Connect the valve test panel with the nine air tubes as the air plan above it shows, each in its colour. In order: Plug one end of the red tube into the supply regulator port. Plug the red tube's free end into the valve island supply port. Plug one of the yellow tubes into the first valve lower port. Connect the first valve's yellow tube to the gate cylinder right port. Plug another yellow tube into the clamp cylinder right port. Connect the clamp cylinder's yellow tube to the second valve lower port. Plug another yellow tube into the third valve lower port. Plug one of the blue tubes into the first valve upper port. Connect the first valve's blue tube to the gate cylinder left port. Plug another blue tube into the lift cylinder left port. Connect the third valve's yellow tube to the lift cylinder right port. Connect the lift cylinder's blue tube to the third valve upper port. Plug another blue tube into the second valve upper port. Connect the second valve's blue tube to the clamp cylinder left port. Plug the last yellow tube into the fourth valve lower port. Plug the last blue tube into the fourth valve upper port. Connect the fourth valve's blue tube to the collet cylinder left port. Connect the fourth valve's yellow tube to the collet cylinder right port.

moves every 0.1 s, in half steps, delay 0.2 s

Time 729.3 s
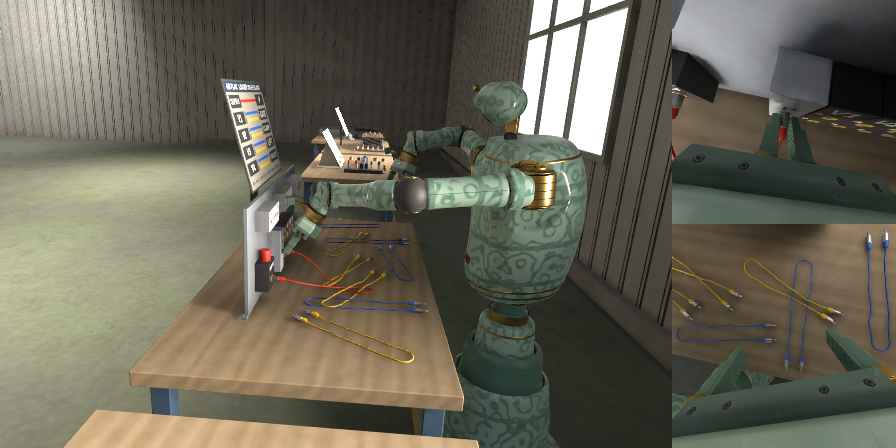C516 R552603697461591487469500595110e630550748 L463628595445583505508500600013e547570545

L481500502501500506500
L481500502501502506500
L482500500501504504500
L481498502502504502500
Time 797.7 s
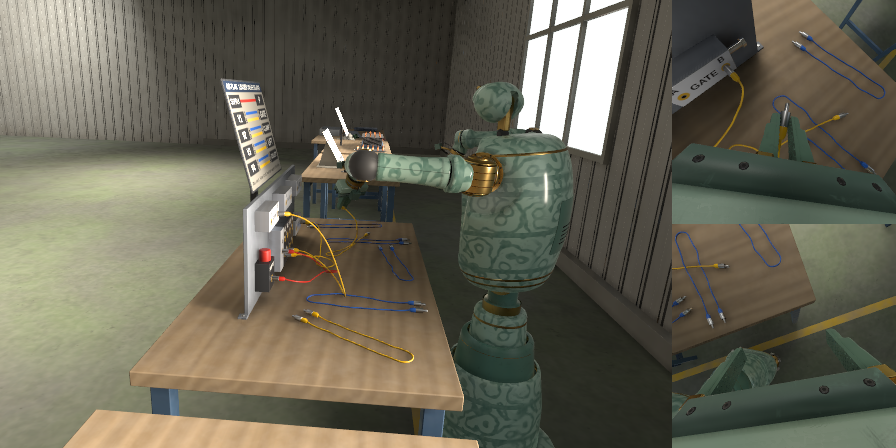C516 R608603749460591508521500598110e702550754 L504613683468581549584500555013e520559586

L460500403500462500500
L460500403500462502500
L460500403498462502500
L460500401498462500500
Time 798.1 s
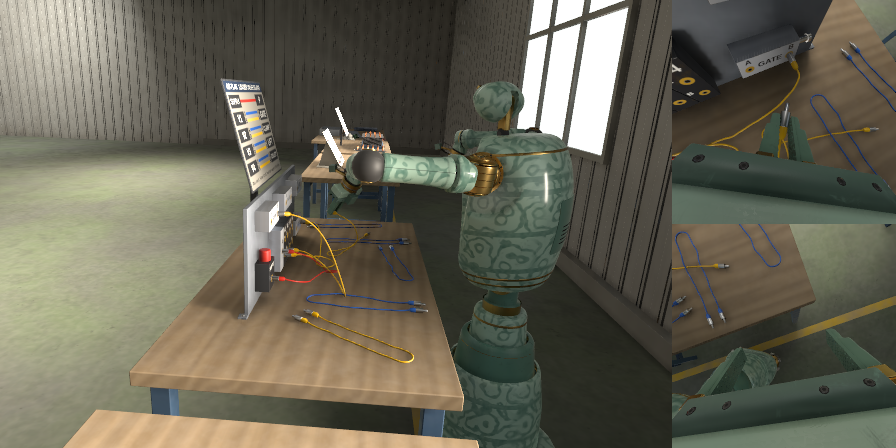C516 R608603749460591508521500598110e702550754 L495613662455581539565499576013e522557571

L462500404498462500500
L461510414498462500500
L464526429498462502500
L470552450498464502500e497512503
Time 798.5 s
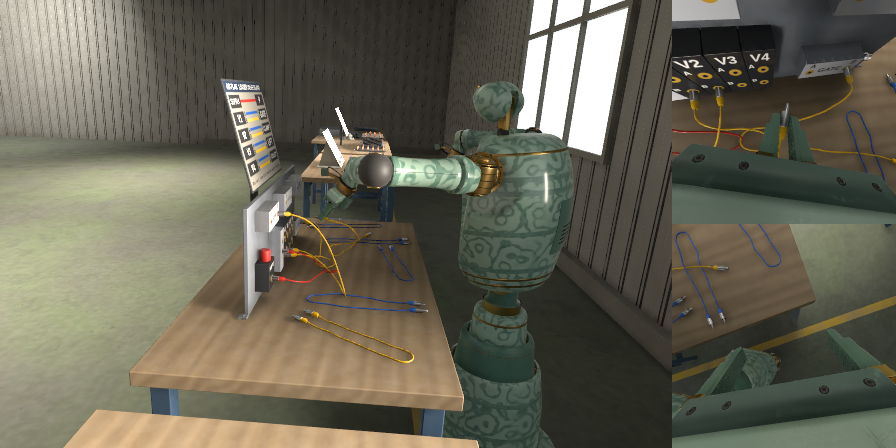C516 R608603749460591509521500598110e702550754 L487614641447581524541500591013e525558558

L473570474500464500500
L472570490500470500500
L474560496500478500500
L480540498500488502500
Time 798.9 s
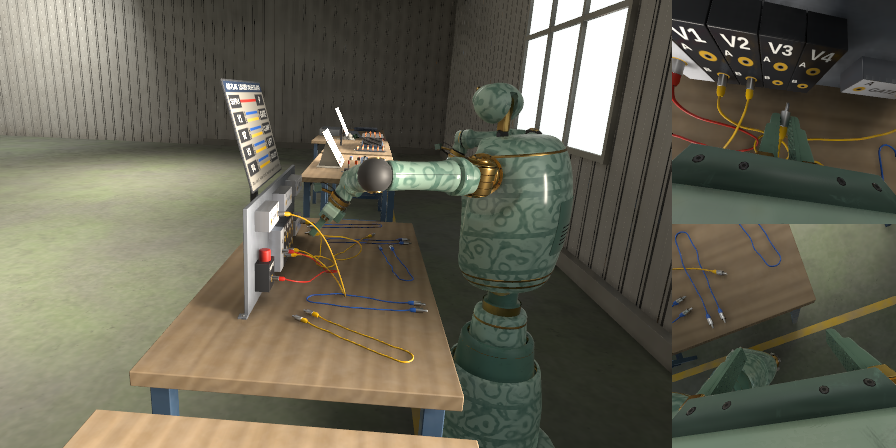C516 R608603749460591509521500598110e702550754 L480626632442581508514500599013e525561558

L486520499
L492508500500500500500
hold
hold
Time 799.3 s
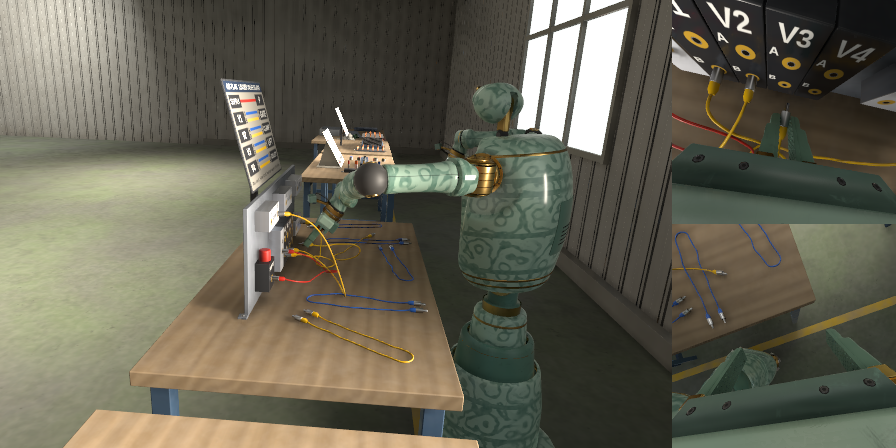C516 R608603749460591509521500598110e702550754 L476634632441581503507501600013e523565563

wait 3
L498498498
L491498494500498500500
L484500490500496498500
L479502491
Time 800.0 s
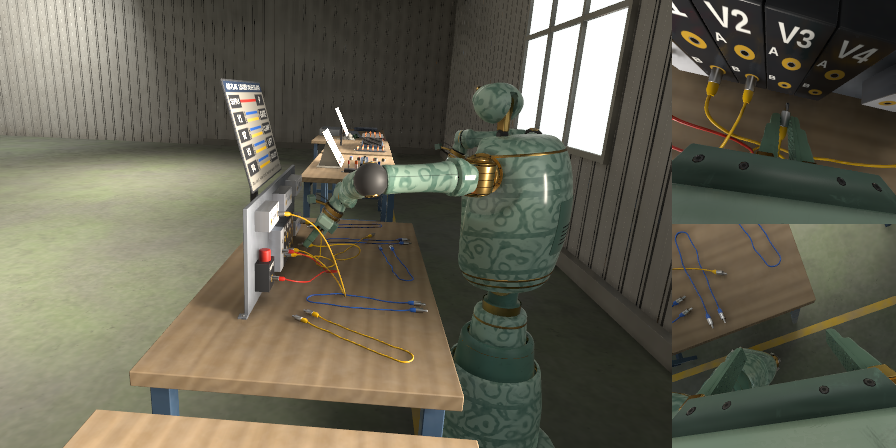C516 R608603749460591509521500598110e702550754 L476634632441581503507501600013e523565563

L475500494
L476498497
L480498500
L481498502
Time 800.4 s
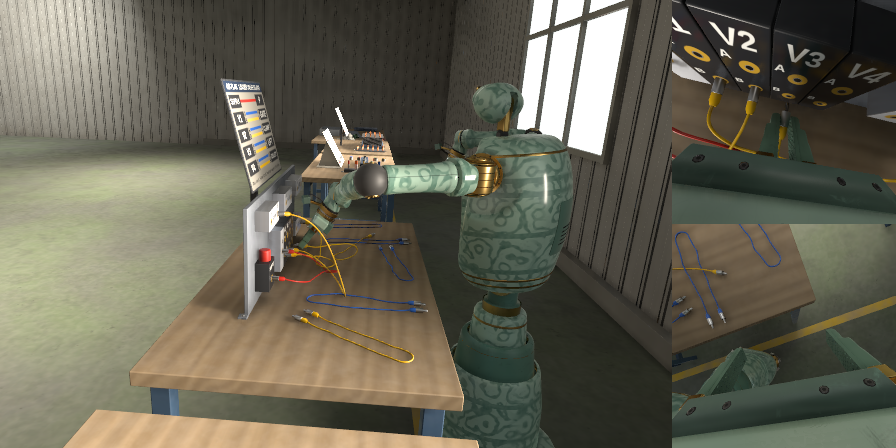C516 R608603749460591509521500598110e702550754 L471634630442582503505500600013e523565563

L482498500
L480498500
L478498499
L480500500
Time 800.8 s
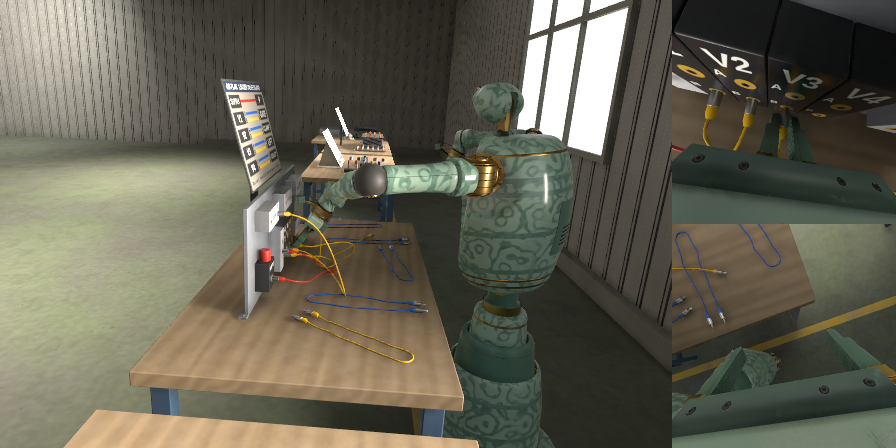C516 R608603749460591509521500598110e702550754 L468634630443582503505500600013e523566565

hold
L492500498
L502500498
hold
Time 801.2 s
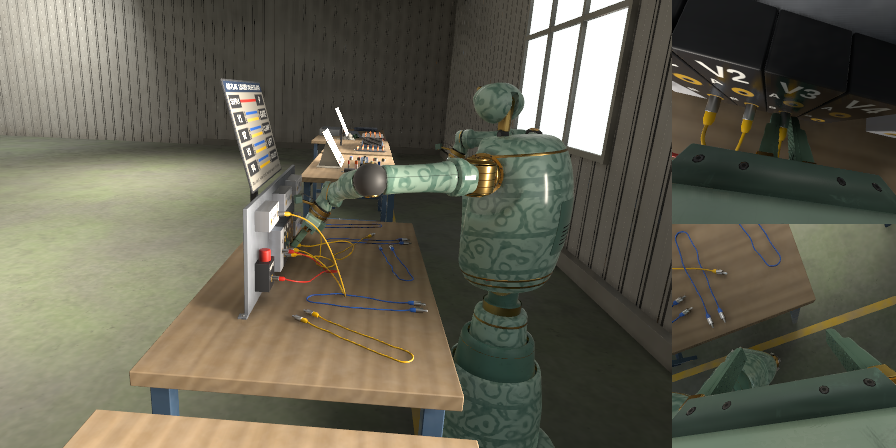C516 R608603749460591509521500598110e702550754 L466634630443582503505500600013e523566565

L502498498
hold
hold
L502498498500498500512
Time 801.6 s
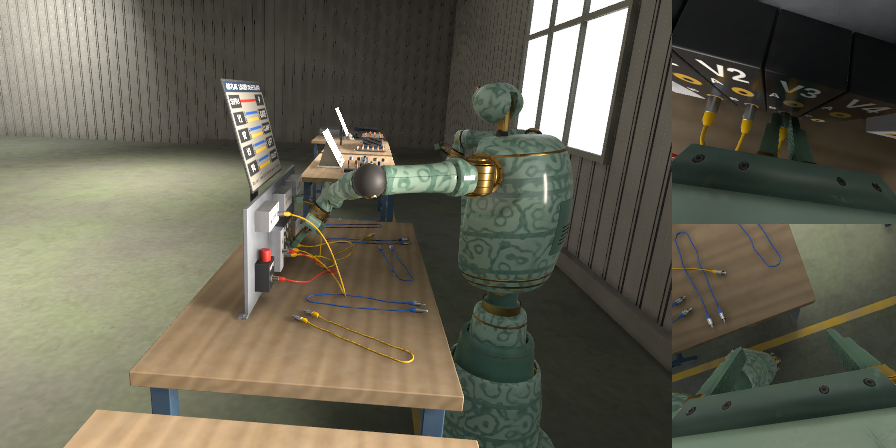C516 R608603749460591509521500598110e702550754 L466634630442581503505500600013e523566565

hold
hold
hold
L504496499
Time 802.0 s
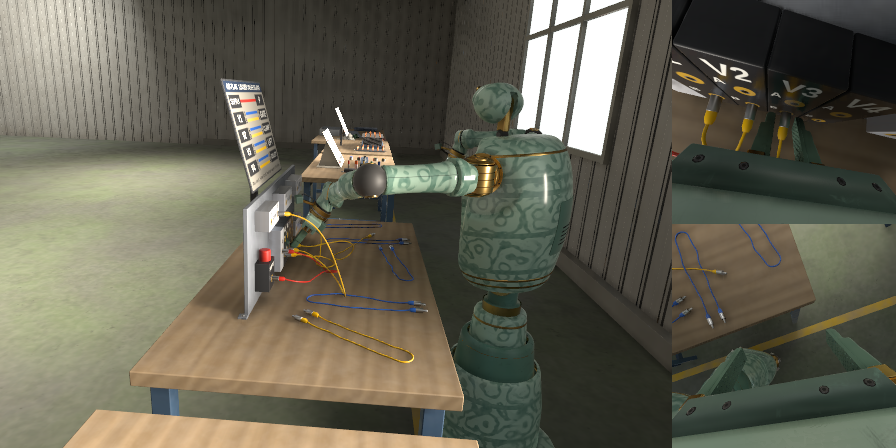C516 R608603749460591509521500598110e702550754 L466634630442581502504500600025e523566565

L511490498e500488498
L521478498
L533466499500502500500
L546460498500506500500
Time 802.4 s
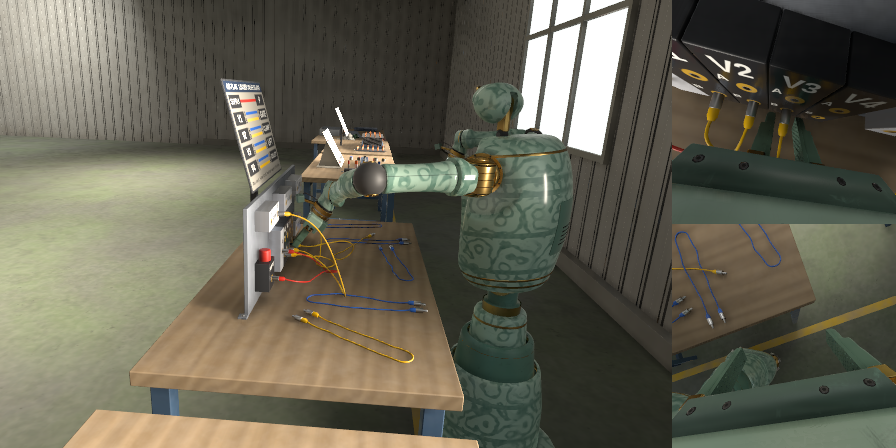C516 R608603749460591509521500598110e702550754 L468633630442581502504500600025e523565565

L554462497500512498500
L562468507500522498500
L566480518500530500500
L567492533500536500500
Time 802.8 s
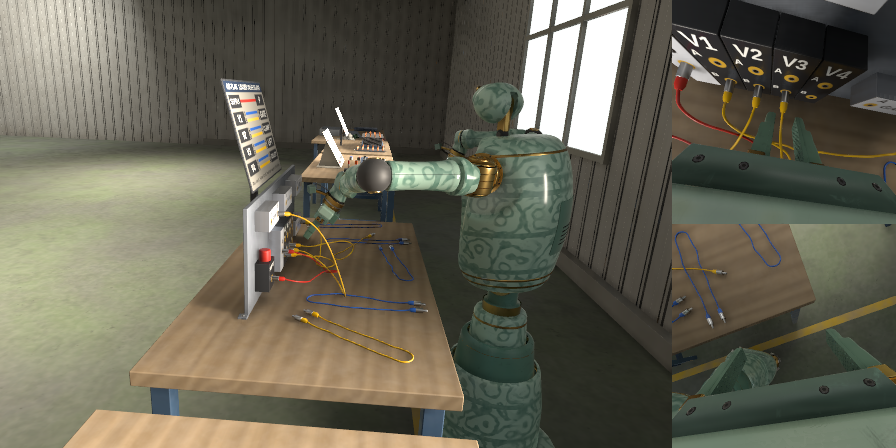C516 R608603749460591509521500598110e702550754 L478625630443582507512500599025e525561559

L566500545500538500500
L566506553500538500500
L566506555500538500500e493498523
L566506555500536500503
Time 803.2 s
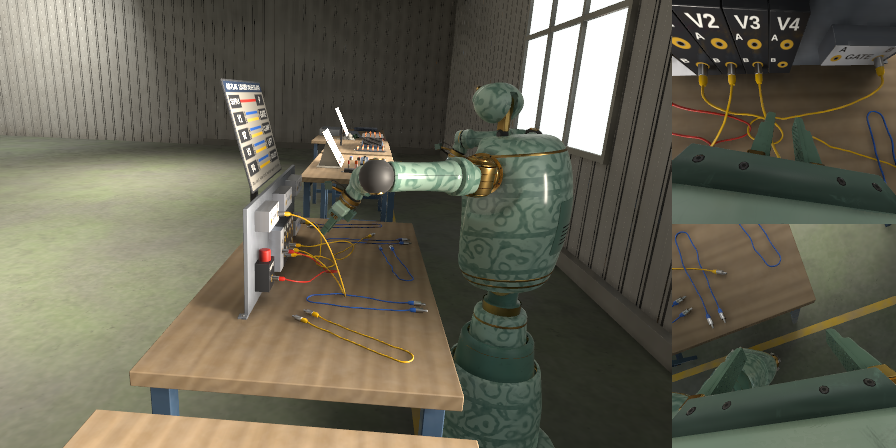C516 R608603749460591509521500598110e702550754 L493623638446581522538500593025e526561555

L566508555500538500500
L566508555500538500500
L566506555502538500500
L568506554502538498500
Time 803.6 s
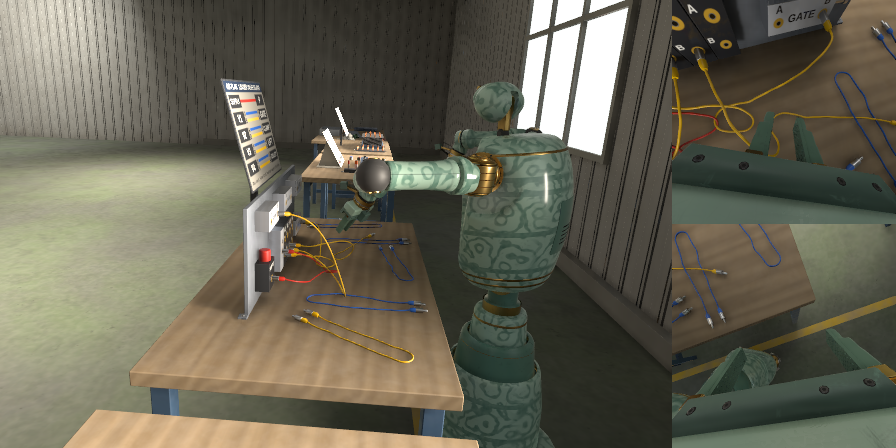C516 R608603749460591509521500598110e702550754 L507625651454581536563501578028e524562561

L566506553500536498500e490500537
L566506553500538500500e491498543
L568506554502538500500e491502541
L567510551502538498500
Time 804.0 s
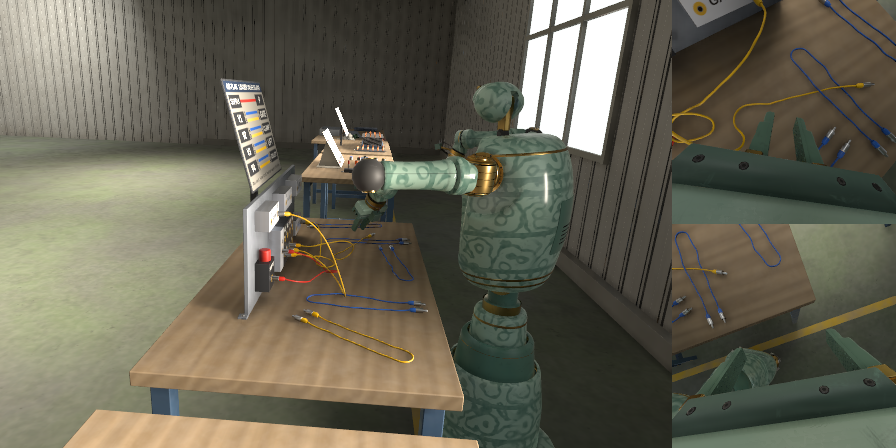C516 R608603749460591509521500598110e702550754 L522627663466581547582501557028e522563568

L563516549500538500500
L555526541500536500500
L546538533502534498500
L534540522502528498500
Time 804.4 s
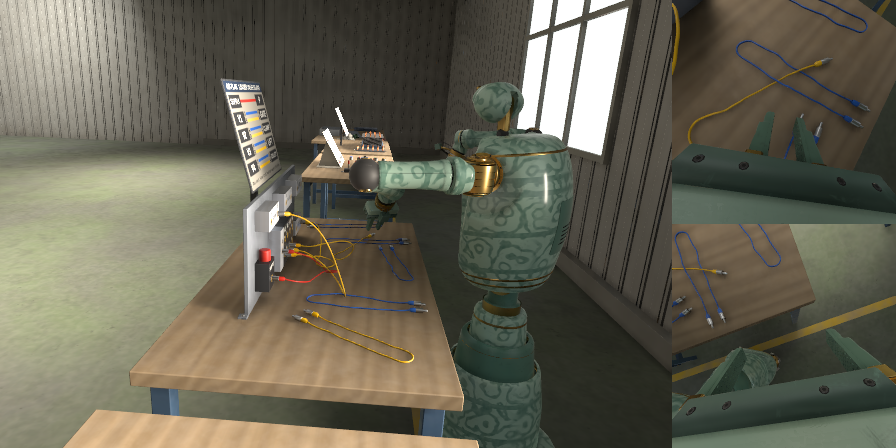C516 R608603749460591509521500598110e702550754 L536630674481581555595501531028e520564578

L520532511502520500500
L511520505500512500500
hold
hold
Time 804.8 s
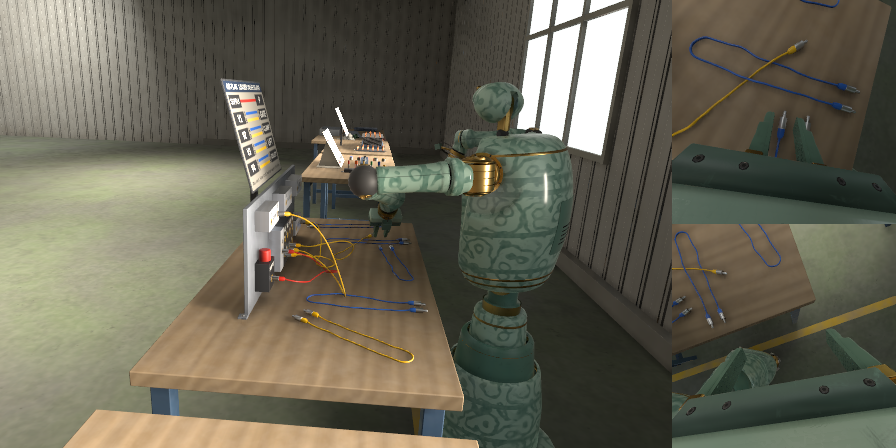C516 R608603749460591509521500598110e702550754 L542637679491581558599500514028e520570583

hold
L500510498
L500520500
L502530500500498500500
L502538500
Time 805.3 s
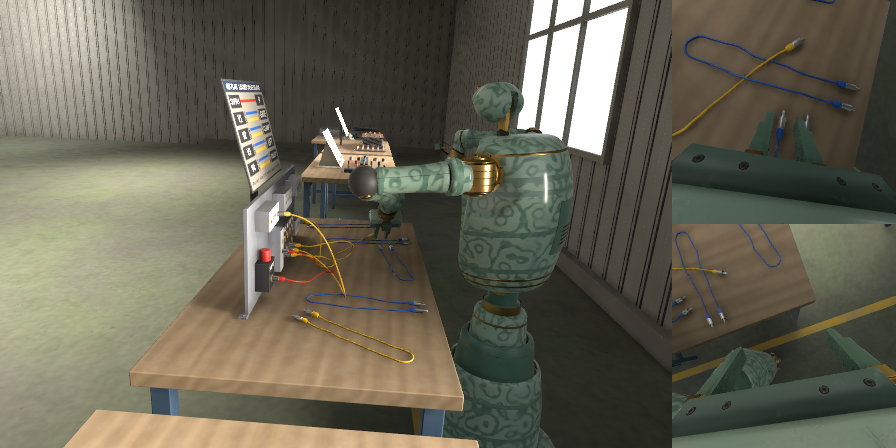C516 R608603749460591509521500598110e702550754 L543639679493581558599500512028e520571584

L502536500
L500530498
L500522498
L500514500
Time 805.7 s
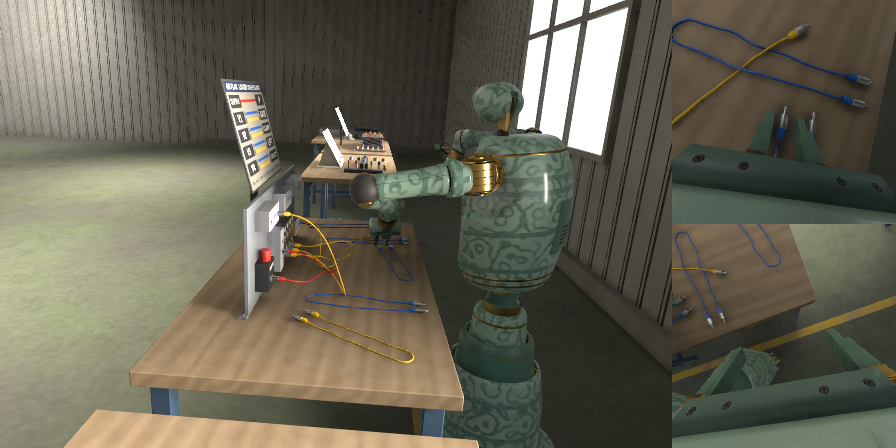C516 R608603749460591509521500598110e702550754 L543647679492581558599500513028e521576585

L500506500
hold
hold
L500504500500500500472
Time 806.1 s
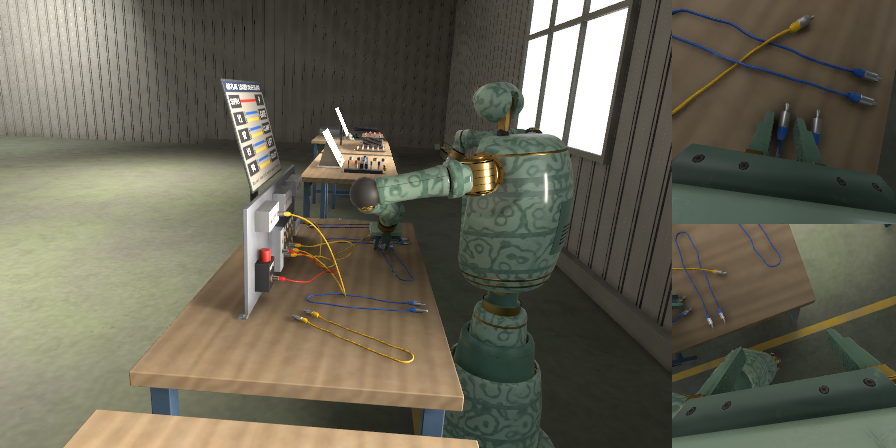C516 R608603749460591509521500598110e702550754 L543650679492581558599501513028e521579585

hold
hold
hold
hold
L500496500e499488506
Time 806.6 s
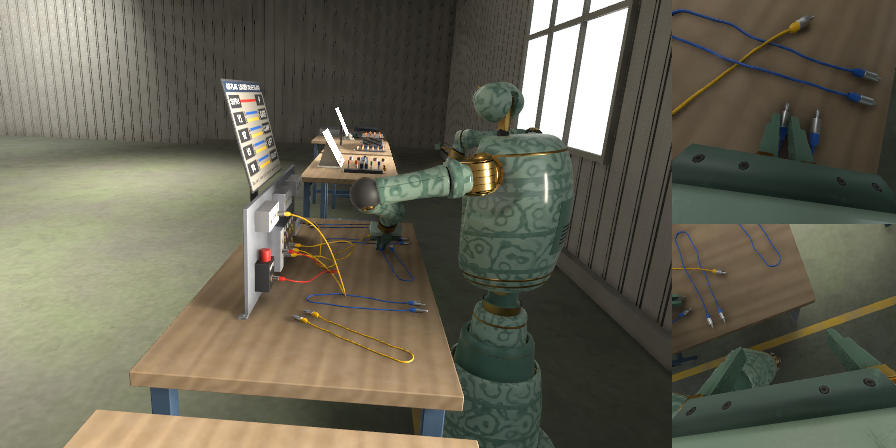C516 R608603749460591509521500598110e702550754 L543650679492581559599501513012e521579584

L498484498e497480503
L495460495500496500500
L490442490500490500500
L481426482498480500500
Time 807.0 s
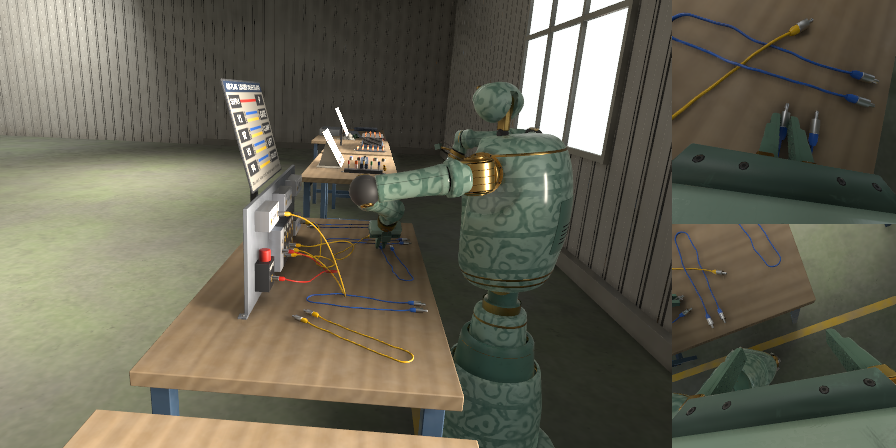C516 R608603750460591509521500598110e702550754 L543647679492581558599501513012e521577585

L473414474498472500500
L466408466500466500500
L461408463500464502500
L454420455500464502500e506444462
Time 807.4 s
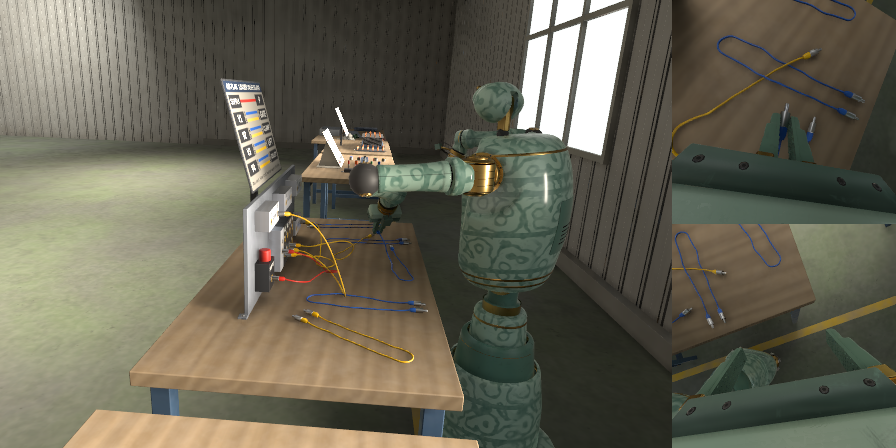C516 R608603750460591509521500598110e702550754 L538630674482581556595500530012e520568580

L448438448498462500500e509454457
L438464435498462500500e514476446
L430484427500462500500e517492432
L423494420500462500500e521502431
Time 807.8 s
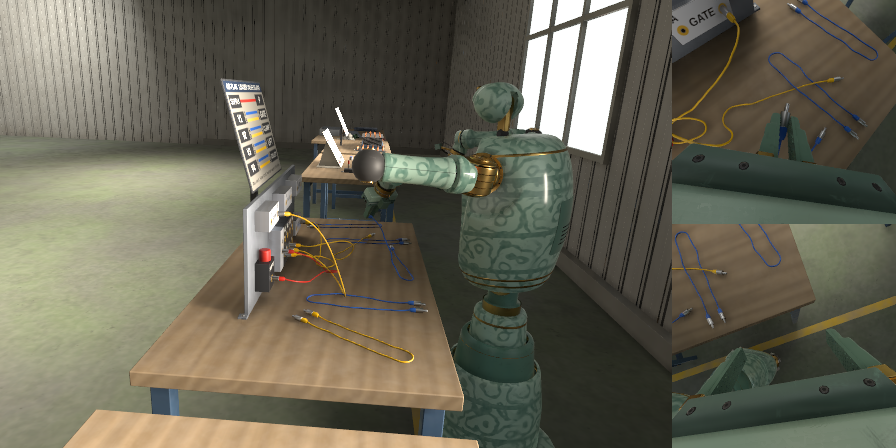C516 R608603750460591508521500598110e702550754 L527614663467581549584500555012e522557571

L424498418500462500500e524506436
L424500418500462502500
L424500418498462502500
L424500416498462500500
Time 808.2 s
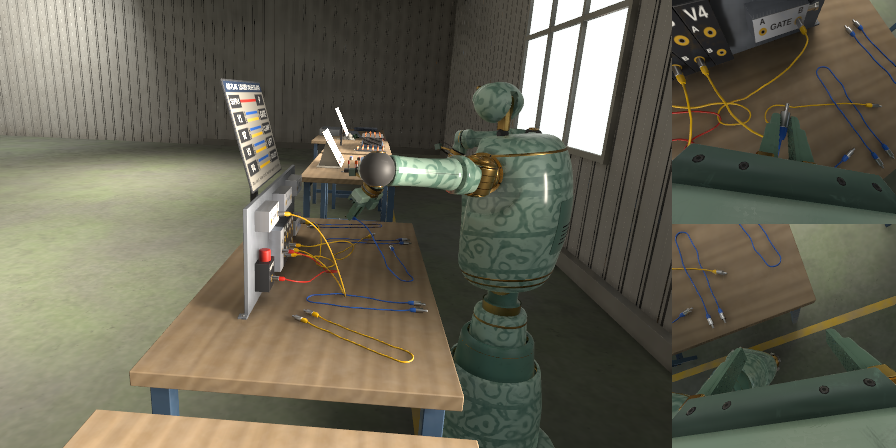C516 R608603749460591508521500598110e702550754 L511613646455581538565500576012e526557556

L424498416500462500500
L424498416500462502500
L426500418500462502500
L433506424500464500500
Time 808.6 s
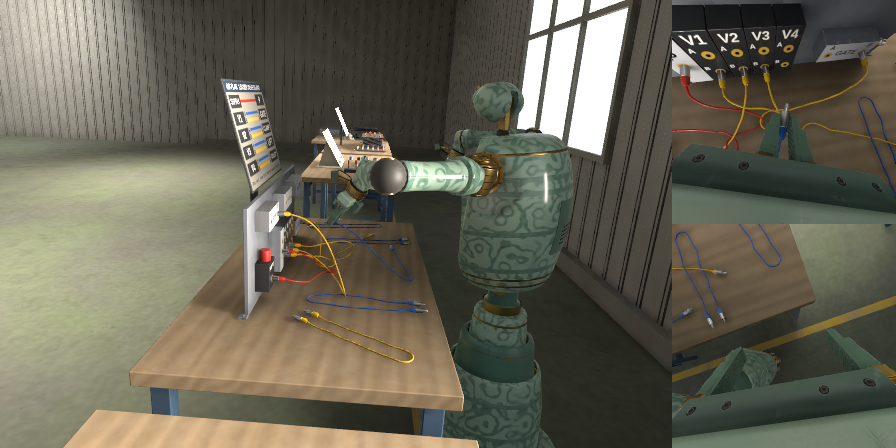C516 R608603749460591508521500598110e702550754 L494613627446581524541500591012e532559544

L439514431500466500500
L449526450500470500500e497500503
L461534471498478502500
L474528488498488502500
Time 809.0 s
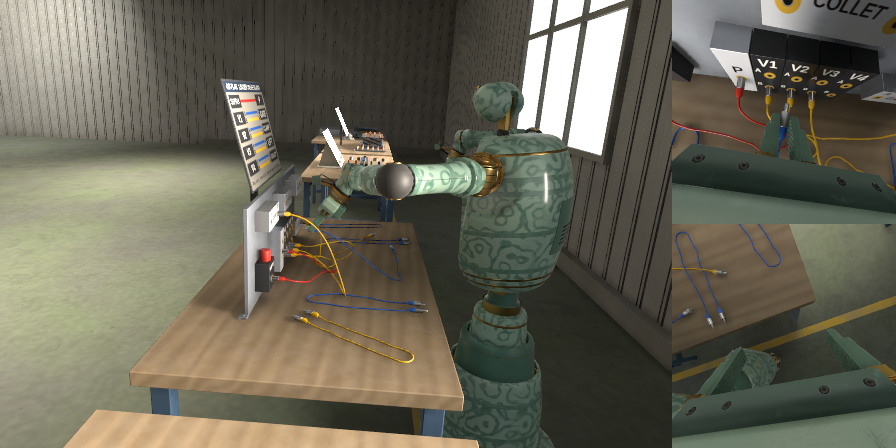C516 R608603749460591509521500598110e702550754 L480616611442581509515500599012e536561539

L486518497500494500500
L494506501
hold
hold
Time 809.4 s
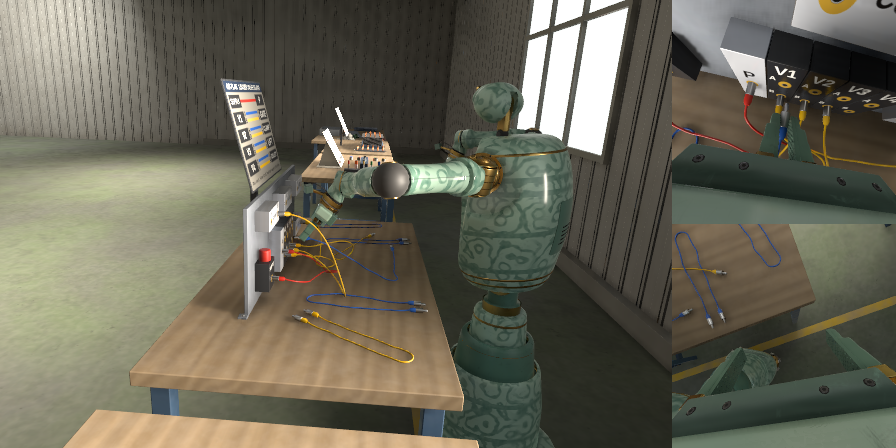C516 R608603749460591509521500598110e702550754 L474621609441581503506500600012e534561541

hold
L493500494
L482502490
L476502489
L477502493
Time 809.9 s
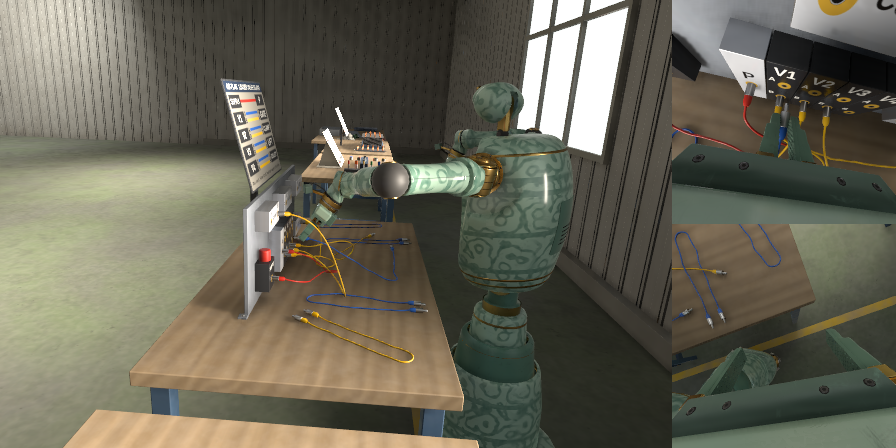C516 R608603749460591509521500598110e702550754 L474621609441581503506500600012e534561542

L478500497
L477500501
L481500502
L484500500
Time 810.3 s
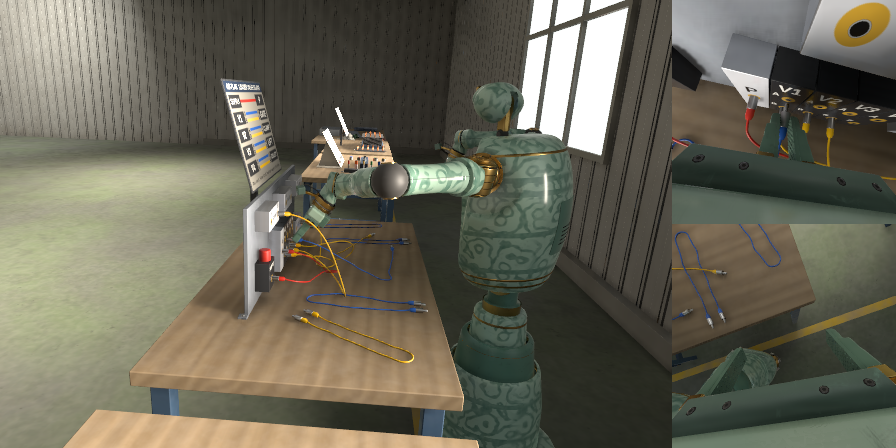C516 R608603749460591509521500598110e702550754 L468622607441581503506500600012e533561542

L480500500
L479500502
L480500500
hold
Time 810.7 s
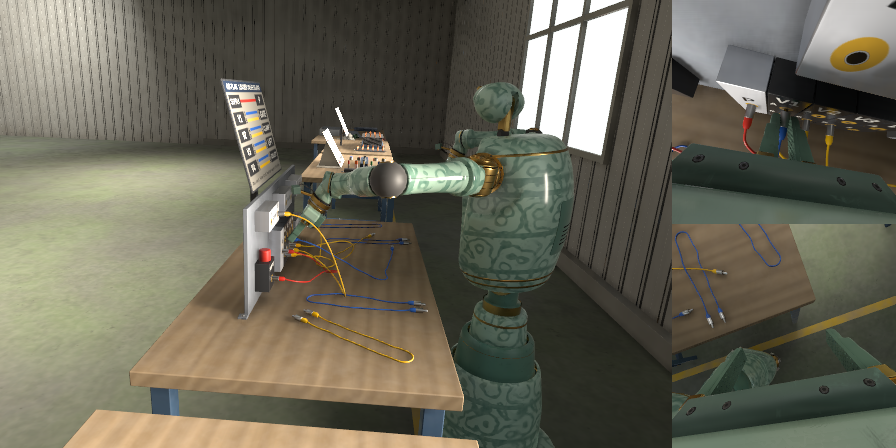C516 R609603749460591509521500598110e702550754 L466622607442582503506500600012e532561544

L494500499
L500500500
L502500500
hold
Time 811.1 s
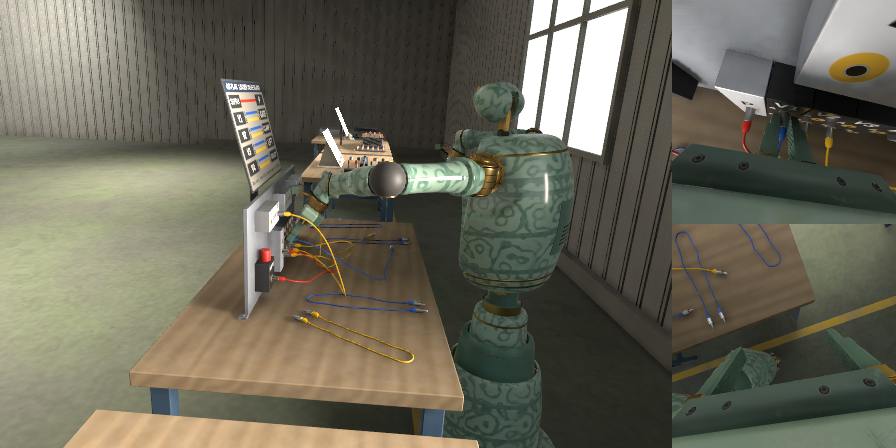C516 R609603749460591509521500598110e702550754 L464622607442582503506500600012e532561545

hold
L502500500500500498513
hold
hold
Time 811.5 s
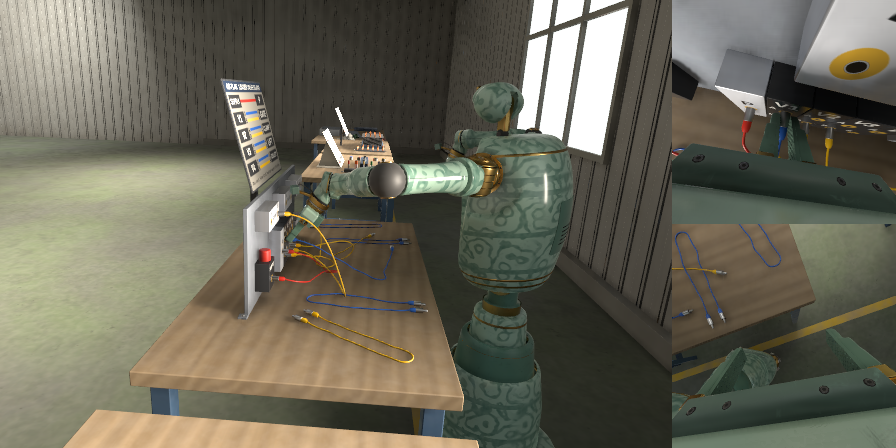C516 R608603749460591509521500598110e702550754 L464622607441581503506500600012e532561544

hold
L502496498
L507492497
L515484499
L527472498500502500500
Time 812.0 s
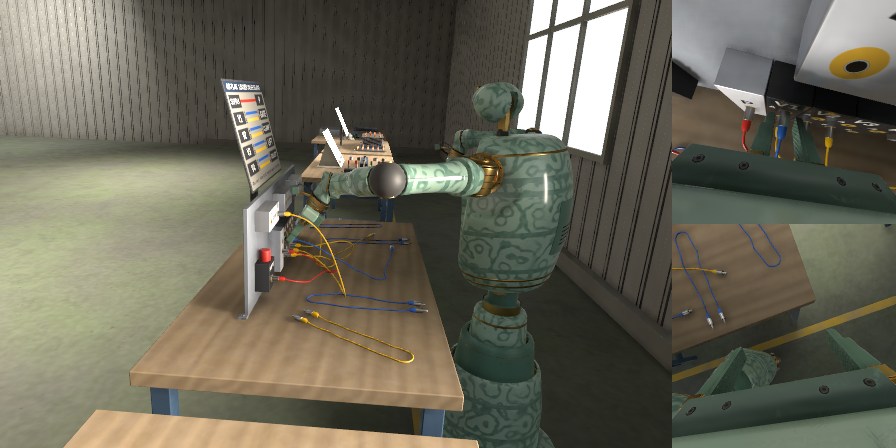C516 R608603749460591509521500598110e702550754 L465622607442581503506500600025e532561544

L542462497500504500500
L557460502500510500500
L568466509500516500500
L576480527500526500500
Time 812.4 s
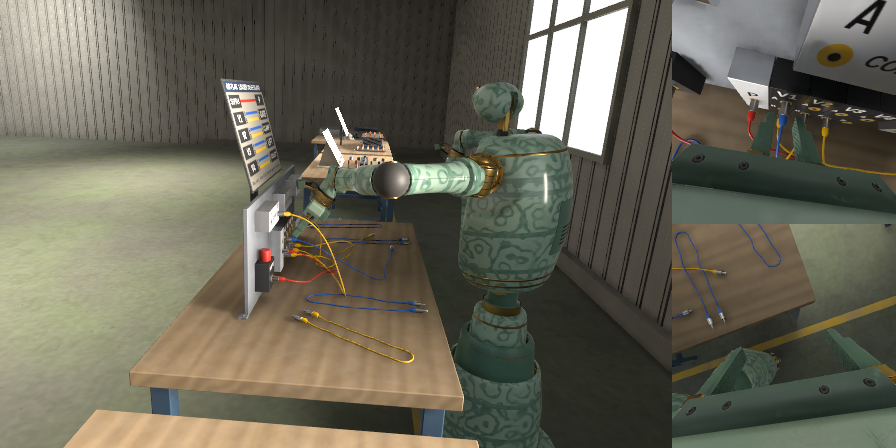C516 R608603749460591509521500598110e702550754 L471616607442581505508500600025e534560540

L580496546500534500500
L580510565500536500500e494496507
L579520577500538500500e483494521
L579522581500540500500e477496532
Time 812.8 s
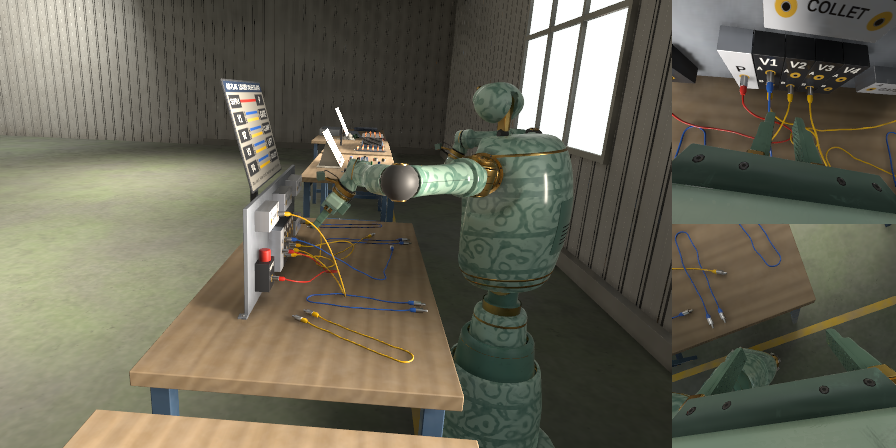C516 R608603749460591509521500598110e702550754 L487612613443581515526500597025e538561535

L579522581500538500500e472496537
L579522581500538498500
L577520580500538498500
L579520579502538500500
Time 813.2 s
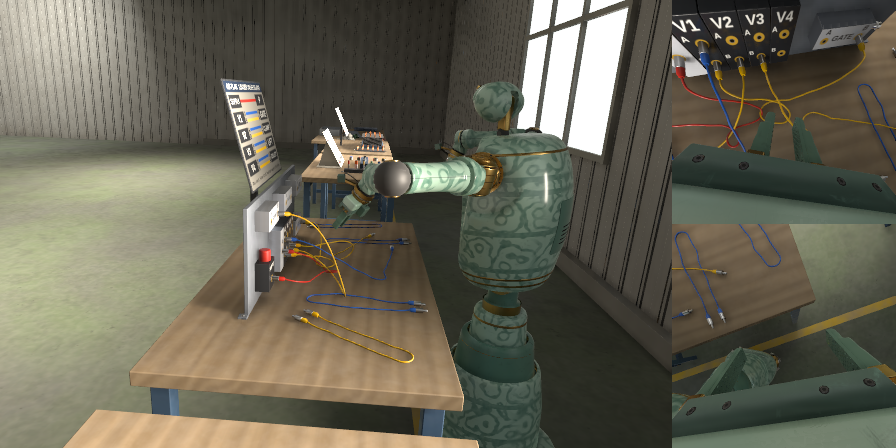C516 R608603749460591509521500598110e702550754 L504616630449581530552501585025e533559542

L581520579502538500500
L579520579500538500500e469504575
L579520581500538498500e471504576
L579520579502540498500e479510579
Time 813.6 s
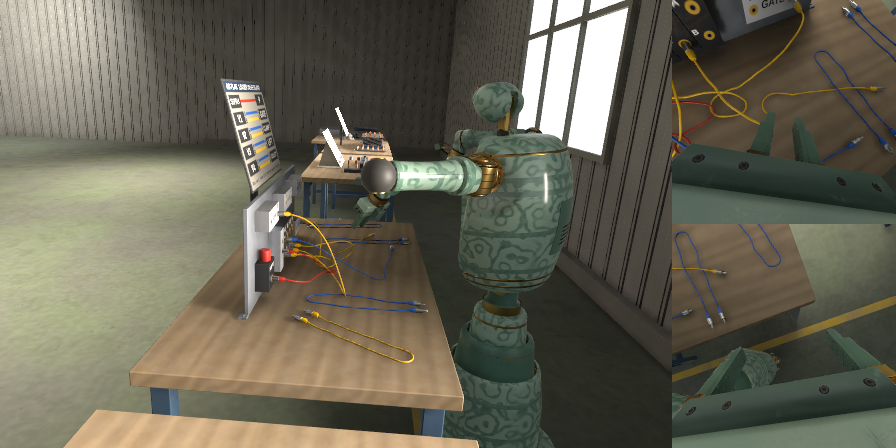C516 R608603749460591509521500598110e702550754 L521621648460581543574501567025e526561555

L579520577502540500500e482512582
L576524574502538500500e488516583
L571530569502536498500
L559538556502534498500
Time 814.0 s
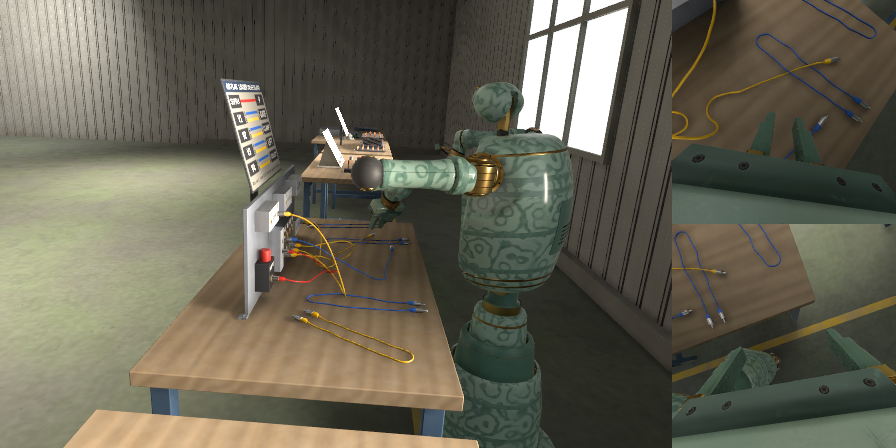C516 R608603749460591509521500598110e702550754 L536625663473581552589501546025e521562574

L546546541502530500500
L529542525502522500500
L515530514500514500500
L507516506
